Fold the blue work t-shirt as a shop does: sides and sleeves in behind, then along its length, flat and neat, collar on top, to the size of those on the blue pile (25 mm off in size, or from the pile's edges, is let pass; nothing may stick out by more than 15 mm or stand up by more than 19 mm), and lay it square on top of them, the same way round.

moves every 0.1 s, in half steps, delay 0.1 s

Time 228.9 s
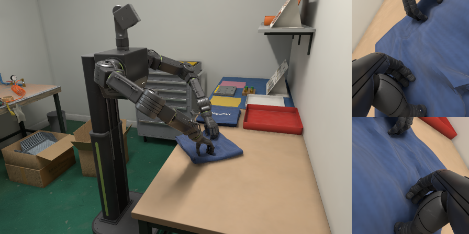C521 R529669544500600500586500551040t512513604i517565606m504565605r489566602l476568592e469581487 L541669592500600500456500590040t513487604i518434606m503434606r489434602l477432591e510589674

R516500508500474500500t500502500i501501499 L467502517500474500500
R516500508500474500500m499501501 L467502517500474500500
R515502510500474500500 L468502515500474500500
R515500510501476498500i500502500 L467502514500474500500
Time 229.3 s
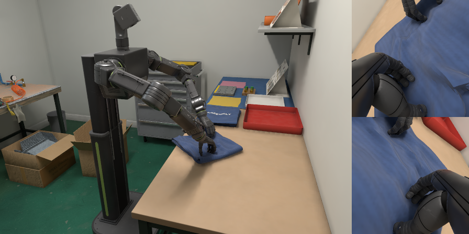C521 R531669545500600500578500563040t513513605i518565605m504565605r489566602l476568592e476574492 L536669594500600500444500583040t513487604i517434605m503434606r489434602l477432591e505593679

R517500511499476497500 L468502512500474500500m501501499
R516500513501476498500e535474559 L466502511500476500500i500500499
R515500514500476500500i500501501e521494540 L469502511500476500500t500501500
R511500512499476502500t500502499e512508525 L469502511502476501500m500501500
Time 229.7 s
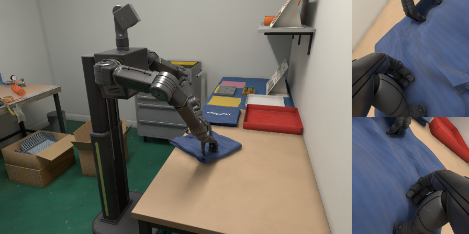C521 R534669547500600500569500573040t513513605i518566605m503565606r489566602l476568592e482567502 L531670596500600500433500574040t513487604i517434605m504434605r489434602l477432591e500596682

R508502513499476502500i500500501m500501500 L467500510502476501500
R508502513497478501500 L468500508500476500500
R509500515500478500500 L468500508500478500500i500501501
R509500515500478500500i499500500 L471502507500478500500
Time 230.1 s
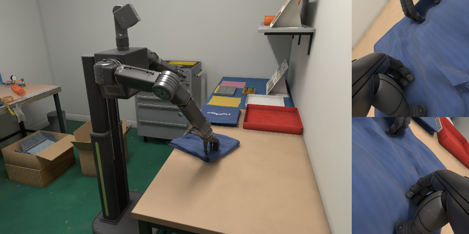C521 R536669549500600500558500581040t513514604i518566606m503566606r489566602l476568592e484568505 L526670598500600500423500564040t513487604i517434605m504434605r489434602l477432591e497599683

R509500515500478500500m500501500 L472502506500480500500e491512499
R509502515500480500500i500499500e505520518 L473500504500480500500m500501501
R508502517501482498500 L473500504500480500500
R506500516501482498500t499501501 L473500504500480500500i501501500
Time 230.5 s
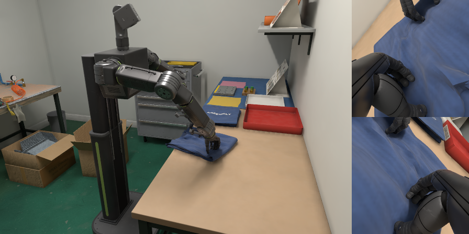C521 R538669552499600500548501588040t513514604i517566606m503566605r489566602l476568592e486569509 L522670599500600500416500555040t513487604i517434606m504434605r489434602l477432591e495601683

R506500516501484498500m500501500 L476502503500482500500
R506500516500484500500 L476502503500484500500
R506502516500484500500t500501500i500500499e503522517 L479502503500484500500t499501500
R505502515500486500500 L480502501502486501500
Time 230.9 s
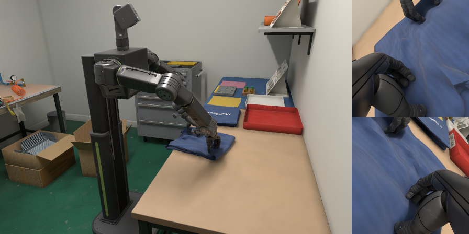C521 R539669554500600500539500592040t512513605i518565606m503566605r489566602l476568592e486572511 L518669599501600500411501546040t513487604i518435606m504434606r489434602l477432591e493603683

R504500512500486500500 L482502502502486501500
R504500512501488498500 L483502501501488503500i499501499
R502500511501490498500e502520508 L484502502499490502500m500501499
R501500510501492498500i500501500e498516503 L487502501500492500500
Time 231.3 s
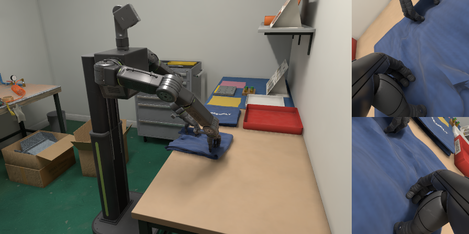C521 R540669556499600499532501595040t512513605i518565605m503566605r489566602l476568592e487574513 L516670600500600500408500539040t512487604i518435605m504434606r489434602l477432591e492605682

hold
Rt501501499 Lt500501500i500500501
Ri500500501 Li500499501
hold
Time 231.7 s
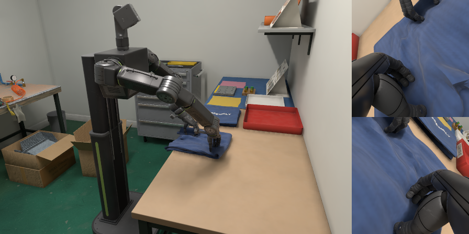C521 R540669557500600499528501596040t512513604i518566605m503566605r489566602l476568592e486575514 L514670600501600500407500536040t512487604i517435605m503434605r489434602l477432591e492606682

hold
Lm500501501
Rt500502500
Lt501501501
hold
Rt501501501
Lt500501500
Ri499501500m500501501
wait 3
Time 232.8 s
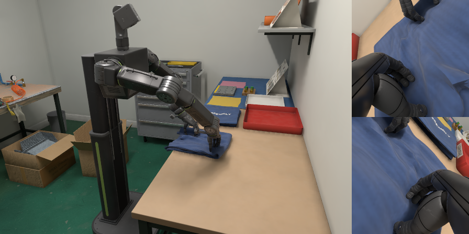C521 R540669557500600499528501596040t513513605i517566606m503566606r489566602l476568592e486575514 L514670600501600500407500536040t513487605i517434605m503434606r489434602l477432591e492606682

hold
Ri501500500 Li500499499
Lt500501499
hold
Lm499501499
Rt500501499m500500499 Li500500501
Ri500500499
Lm500501500
hold
Lt500501501
Ri500500501m500501501 Lm501501501
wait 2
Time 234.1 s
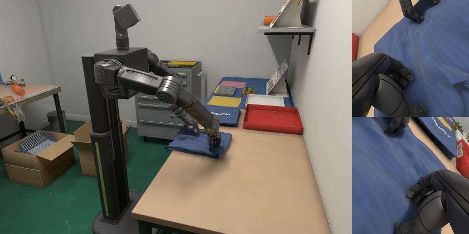C521 R540669557500600499528501596040t513513604i518566605m504566605r489566602l476568592e486575514 L514670600501600500407500536040t513487605i517434606m503435605r489434602l477432591e492606682

hold
Rt501501501 Lt499500500
hold
hold
Rm499500500
Li501500500
Lm501500500
Lm500500499
Lt500501500m500500499
Li500500499m499500500
Lm500500501
Rt500500499m501501500 Li499500500
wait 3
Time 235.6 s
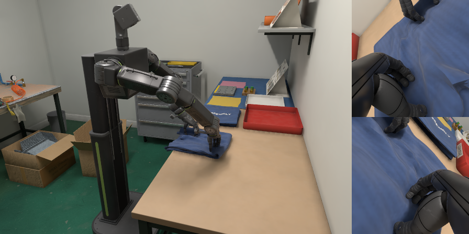C521 R540669558500600499528501596040t513513604i518566605m504566605r489566602l476568592e486575514 L514670600501600500407500536040t513487605i518434605m503434605r489434602l477432591e492606682

hold
Lt500501499
Rt501501501
hold
Rm499500501
Ri500500499
Lt500500501
Rt500501500m500501500
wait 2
Ri500500501
hold
Li500501500
hold
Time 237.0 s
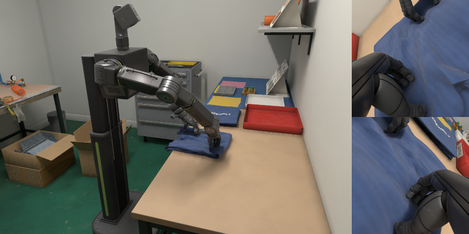C521 R540669558500600499528501596040t512513605i518566605m503566605r489566602l476568592e486575514 L514670600501600500407500536040t513487605i517434605m503434605r489434602l477432591e492606682

Rt501501499
hold
hold
hold
Rm500501500
hold
Ri501501500
Rt500501501
Li501500500
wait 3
Ri499500500 Li499500500
hold
hold
R496502502 L494500498
R493502503 L490500501
R489502505e496506492 L487502501
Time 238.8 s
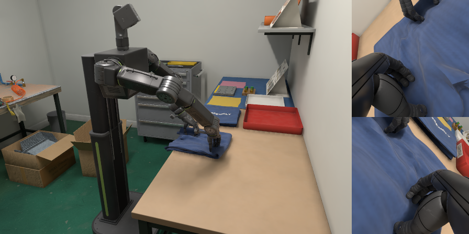C521 R540669558500600499528501596040t512513605i517566605m503566605r489566602l476568592e486575514 L514670600501600500407500536040t513487605i517434605m503434605r489434602l477432591e492606682

R488500504t501500499r500501500l501501500e495504489 L486500503t499502499i500499500m500499500r500499500
R486488503500502500500e495496482 L489488505
R490472501500504500500t502499500i501501500m501502500e495482478 L495472504498500499500t499503499i500499500l500499500
R493458500502508501500t502498500i501502500r500501500e495470475 L499458504498500496500t500502500
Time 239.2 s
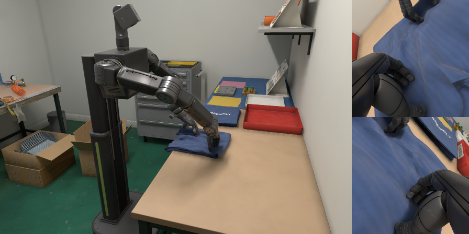C521 R539669558500600499529501596040t512513604i517566605m503566605r489566602l477569592e486575512 L513669600500600500407500536042t512488604i517433605m503433605r489433602l477432591e491606683

R494450498503510499500t501498500m500502500r500501500l500501500e494464472 L501452503i500499500m500499500r500499500
R493450496501512498500t499499500i500501500m499500500r500501500e494464472 L503452502499500494500l500499500
R492452497500512500500t499499500m499500500r500502500l500501500e492466473 L503454502499500494500i500499500r500498500l500499500
R493456496500514500500l500501500e494466480 L505456503497500493500r500499500
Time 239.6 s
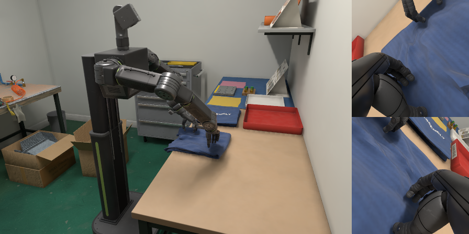C521 R538662558500600500533500594044t513511604i518568605m503568605r489567602l477569592e485569507 L513662601502600499407503536044t512490604i517433605m503432605r489432602l477431591e492603685

R492460495502516501500t500499500i500501500m500501500l500501500 L505460503497500493500t500501501i500499500m500499500r500499500l500499500
R490462493503518499500 L505464503497500493500
R490464493501518498500t500499500i500502500r500501500l500501500 L505464503497500493500i500499500m500499500r500499500l500498500
R488464492501520498500t500499500m500501500 L507464504497500493500i500499500m500499500
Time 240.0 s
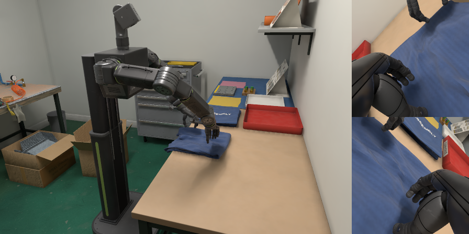C521 R537656557500600500541500591045t513510604i518568605m503568605r489569602l477571592e484562504 L514656602506600497407506536046t512490605i518432605m503432605r489431602l477430591e492601686

R487464491503522499500t500499500l500501500 L508464503497500493500t501501500i500498500m500499500r500498500
R483466489504524498500t500499500m500501500r500501500l500501500 L508466503497498493500m500499500
R482466488504524498500t500498500i500501500m500501500 L508466503498498492500m500499500l500499500
R482468488504526498500r500501500l500501500 L509468504498498492500t500501500m500499500
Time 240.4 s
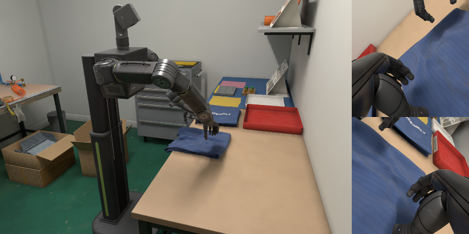C521 R535650556501600501552499585047t513510604i518570605m503569605r489570602l477572592e483555502 L516650602509599496407510535048t513491605i518430605m503431605r489430602l477428591e492598688

R480468487504528498500m500501500r500501500 L509468504i500499500m500498500r500499500
R480468487505530496500i500501500m500501500 L509470504497500493500m500499500
R479470484505530496500t500499500m500502500r500501500l500501500 L511470505497498493500t500501500i500499500m500499500
R478470483505532496500 L511472505498498492500l500499500
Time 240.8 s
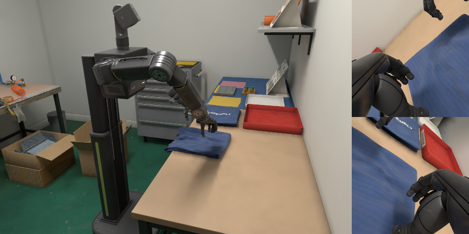C521 R533645554503600503565496576049t513508604i518570605m503570605r489571602l477573592e481547501 L518645603513599495407514534050t513492605i518429605m503429605r489429602l477427591e492596689

R475472484505532496500t500499500i500501500r500501500e480470482 L512472503498498492500t500502500i500499500m500499500r500499500l501500501
R473474482504536493500t500499500r500501500 L512474503497498491500e507486504
R472476481504536493500t500499500i500501500r500501500l500501500 L514474504497498491500i500499500m500499500r500498500l500499500
R471476479504538493500t500499500i500501500m500501500r500501500e477488473 L514476504497498491500i500499500m500499500
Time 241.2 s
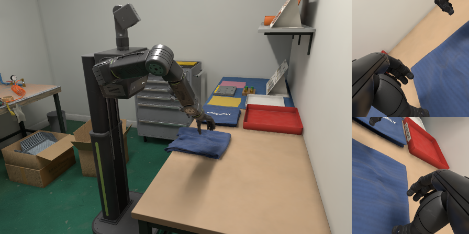C521 R529640552506600505578492563052t513507604i518571605m503572605r489572602l477574592e478541498 L520640604518598494408519533052t513493605i518428605m503428605r489428602l477426592e493595690

R470478480504540493500t500499500r500501500e475498465 L516478505498498492500t500501500i500499500m500499500
R468480479504542491500t500499500i500501500r500501500e475510462 L516480505498498492500i500499500m500499500
R468482479504542491500t500499500m500501500r500501500l500501500e474520459 L517482504497498491500i500499500m500499500l500499500
R467484478504544491500t500499500i500501500r500501500e471532452 L517484504497498491500m500499500
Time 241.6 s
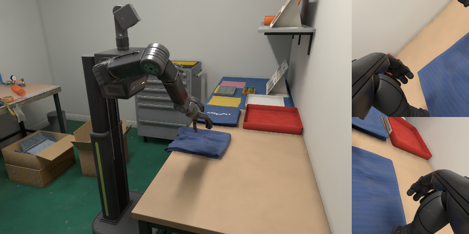C521 R525637548512599506589487543053t513506604i518572605m503573605r489573602l476575592e474540493 L523637605523597492408524532054t513494605i518427605m503427605r489427602l477425592e493592691

R467486478504544491500t500499500e474542456 L517486504497498491500
R473490482503534492500e480538468 L512488503
R483494489501520496500e489520481
hold
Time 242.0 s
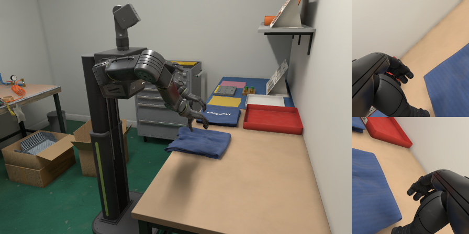C521 R521634545519598504596481521055t513506604i518573605m503573605r489574602l476576592e469545486 L527634605527596491409529530055t513494605i518427605m503427605r489427602l477424591e493591692

hold
L497500501
hold
R497500501
hold
L497500498
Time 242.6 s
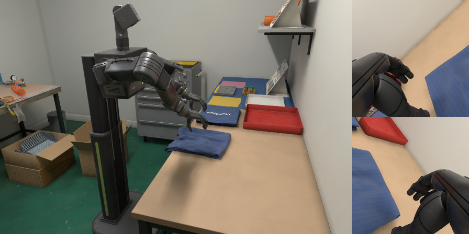C521 R520634544519598503597480517055t513505604i518573605m503573605r489574602l476576592e469546485 L527634605528596491409529530055t513494605i518427605m503427605r489427602l477424591e493591692

hold
L497500498
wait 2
B498501500
B491503500
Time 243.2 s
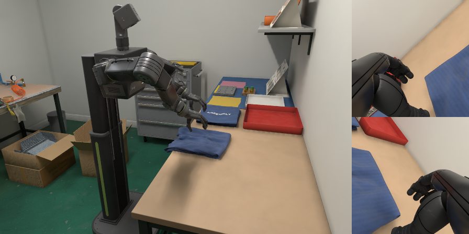C521 R520634544519598503597480517055t513505604i518573605m503573605r489574602l476576592e469546485 L527634605528596491409529530055t513494605i518427605m503427605r489427602l477424591e493591692

B480506500
B468509500
B458513500
B449516500
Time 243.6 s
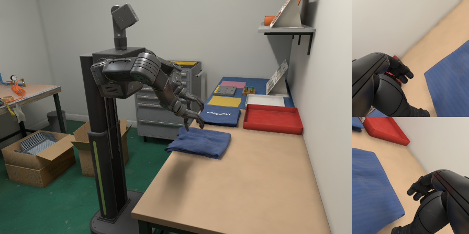C521 R514635548519598504597481517055t513505604i518573605m503573605r489574602l476576592e463546489 L521635609527596491409529530055t513494605i518427605m503427605r489427602l477424591e486591697

B442518500
B437519500
B435520500
B436520500
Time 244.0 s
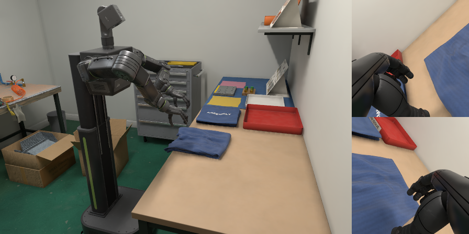C521 R494634563519598503597480517055t513505604i518573605m503573605r489574602l476576592e443546504 L501634624528596491409529530055t513494605i518427605m503427605r489427602l477424591e467591711

B439519500
B444517500
B452515501
B461512501
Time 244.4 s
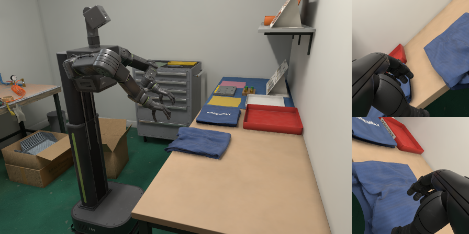C521 R471634579519598503597480517055t513505604i518573605m503573605r489574602l476576592e421546519 L478634640528596491409529530055t513494605i518427605m503427605r489427602l477424591e445591727

B472509500
B483505499
hold
hold
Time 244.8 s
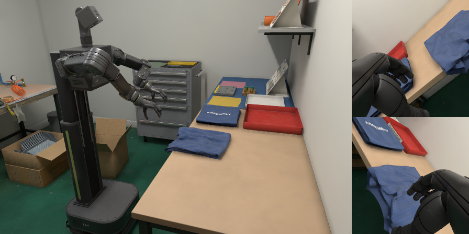C521 R460634587520598503596480517055t513505604i518573605m503573605r489574602l476576592e410546527 L467634648528596490409530530055t513494605i518427605m503427605r489427602l477424591e434591734

hold
hold
hold
hold
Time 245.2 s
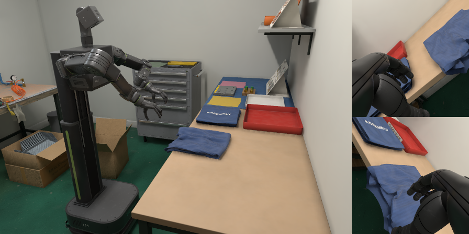C521 R462634586519598504597481517055t513505604i518573605m503573605r489574602l476576592e410546527 L468634647527596491409529530055t513494605i518427605m503427605r489427602l477424591e434591734

hold
hold
hold
R499506497502504494500t500499500i500501500m500501500r500501500 L523508479502500501500i500501500r500501500l500501500
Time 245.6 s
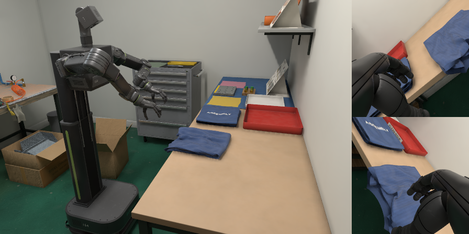C521 R461634587519598503597480517055t513505604i518573605m503573605r489574602l476576592e410546527 L468634648528596491409529530055t513494605i518427605m503427605r489427602l477424591e434591735

R499512494502506487500t500498500i500502500m500502500r500502500l500502499e492544483 L545518460501500503500t500495500i500504500m500502500r500502500l500502500
R498516492502510482500e486562474 L565526445502500504500t500499500i500502500
R499520490503510481500t500498500i500502500m500502500r501502500e483572475 L573528440501500506500t500496500i500503500r500502500l500502500
R499522490503512481500l500503499e485574478 L572526442503500507500t501487499i500507500m500505500
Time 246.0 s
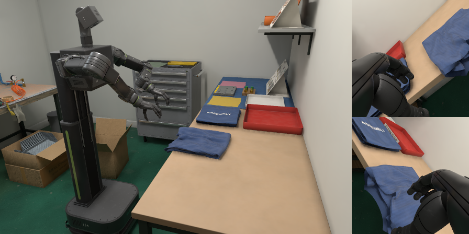C521 R461636586524597503596475514058t513504604i518575605m503575605r489575602l477575592e409552525 L474637643526596491409528530050t513492605i518430605m503428605r489428602l477426592e437594730

R498522492503512478500t500498500i499502500m500502500r500502500e483570482 L569526442501500506500t500500499i500501500m500501500r500502500l500502500
R498522492503512478500e484570487 L567526446501500506500t500495499i500503500m500504500
R500522493503512478500t500498500i500502500m500502500r500502500l500503499e483568489 L566528447501500506500t499505500i500498500m500501500r500502500l500501500
R500524493502512479500e483570493 L565526449501500506500l500501500
